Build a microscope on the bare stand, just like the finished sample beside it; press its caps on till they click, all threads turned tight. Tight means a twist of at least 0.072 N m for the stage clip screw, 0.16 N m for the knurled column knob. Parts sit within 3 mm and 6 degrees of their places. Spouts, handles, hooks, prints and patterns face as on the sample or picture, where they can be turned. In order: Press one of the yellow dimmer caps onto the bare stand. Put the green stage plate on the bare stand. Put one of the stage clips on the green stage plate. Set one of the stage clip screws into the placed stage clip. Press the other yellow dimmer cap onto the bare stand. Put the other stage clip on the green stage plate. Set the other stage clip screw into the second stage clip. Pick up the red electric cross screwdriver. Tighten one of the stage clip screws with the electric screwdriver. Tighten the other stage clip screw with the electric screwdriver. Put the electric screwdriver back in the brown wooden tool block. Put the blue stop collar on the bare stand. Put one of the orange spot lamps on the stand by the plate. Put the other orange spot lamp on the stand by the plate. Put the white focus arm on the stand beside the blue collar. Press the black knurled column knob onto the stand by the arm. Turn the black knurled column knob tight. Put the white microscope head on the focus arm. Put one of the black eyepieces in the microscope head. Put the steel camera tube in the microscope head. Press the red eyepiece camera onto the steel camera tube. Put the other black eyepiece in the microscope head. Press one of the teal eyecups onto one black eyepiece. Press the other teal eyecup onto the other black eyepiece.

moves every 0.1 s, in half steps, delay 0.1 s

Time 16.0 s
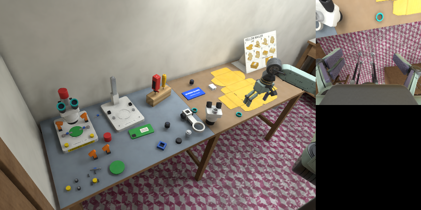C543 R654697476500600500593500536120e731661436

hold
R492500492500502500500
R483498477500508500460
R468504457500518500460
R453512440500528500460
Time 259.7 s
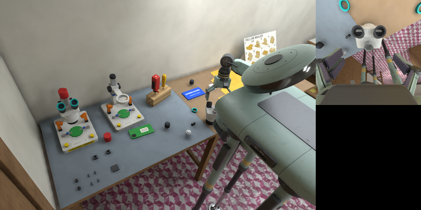C543 R604708487498597474600501495120e679668455

hold
R500500500
hold
R500504500
R498516498
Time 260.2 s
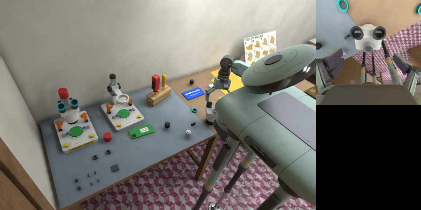C543 R604709487498597474600501495120e679668455

R496530496
R498542498
R498552500e506520502
R500554500
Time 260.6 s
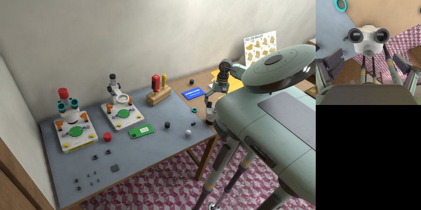C543 R603716487498597474600501495120e680671456

R500554500
R500548500
R500540500500500500460
R500532500500500500460
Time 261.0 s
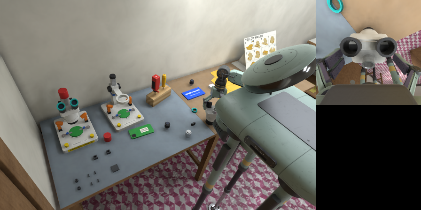C543 R603728487498597474600500495120e681677456

R500524500502500500460
R500512500502500500460
R500504500500500500460
R500502500500500500460
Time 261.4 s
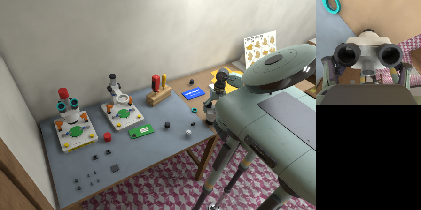C543 R603731487498597474600500495097e682678457

R500500500500500500490
R500500500500500500490
R500500500500500500490
hold
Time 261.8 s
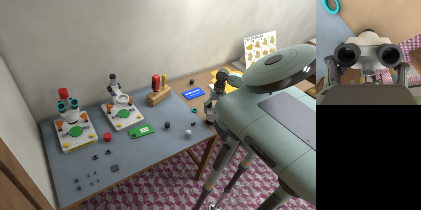C543 R603731487498597474600500495096e682678457

hold
R498480500e496482498
R492460500500504500500
R480442501500516500500
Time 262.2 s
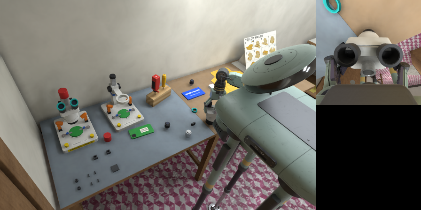C543 R603728487498597474600500494096e681676456

R464432502500528500500
R448434504500536500500
R438442503500538500500
R430450503500538500500e470464535
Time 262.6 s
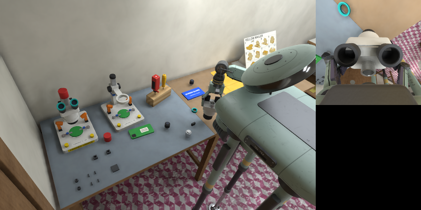C543 R595717487493597475597500474096e678668458

R428456503500540500500e470478541
R426460503500540502500e470492549
R428462503500538502500e470500553
R424462503500540502500e465504560
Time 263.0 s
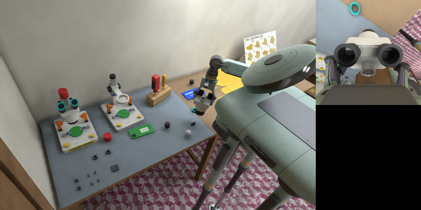C543 R579708487487597478586500448096e671662466

R424464503500540500500e459506562
R424466503500540502500e455504560
R422466502500540502500e449502560
R422468502500540502500e445500560
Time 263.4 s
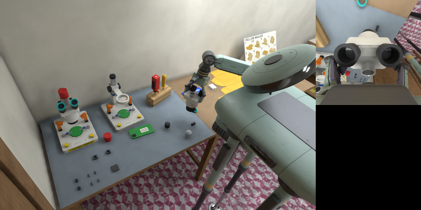C543 R563702488480596482567500426096e663663479

R424470505500538500500e443500556
R424468503500538502500e436498553
R424470503500538502500e434496549
R424470503500540502500e428496547
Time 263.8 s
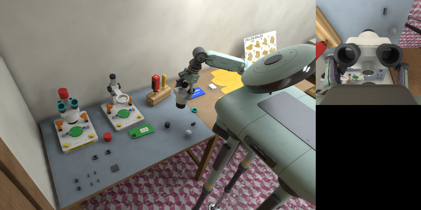C543 R545695489476596489541500409096e647662493

R422470502500540500500e422496545
R422470502500540500500e418496542
R424472503500540500500e416496536
R422472502500540502500e412498532
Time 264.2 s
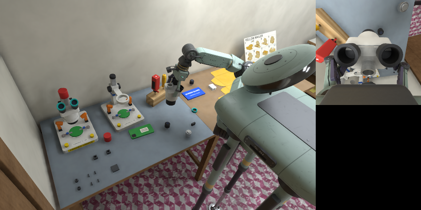C543 R531691489474596495517500401096e634662500

R422474502502538502500e413496526
R422474502502538502500e415486516
R422474502500540502500e413484510
R422474502500540502500e412484504
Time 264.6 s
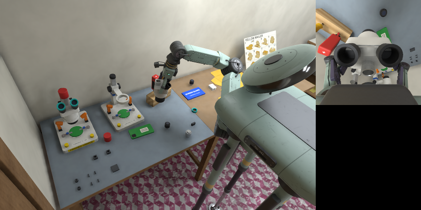C543 R514686490473596503489501401096e615660505

R422474502500540500500e408488500
R424476503502540500500e412480492
R422476502502538502500e412482488
R422476502502538502500e411488484
